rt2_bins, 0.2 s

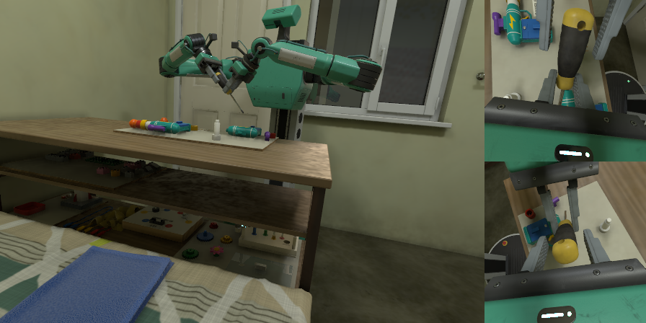R 538 -41 991, 0 70 -71, 100 0 0, 56. L 538 -1 956, -1 -66 -75, -100 0 1, 26. Camera 1447 623 921, -84 -49 -23, -52 85 8

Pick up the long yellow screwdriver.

0 128 137 120 128 128 128 125 128 128 128 128 128 128 255
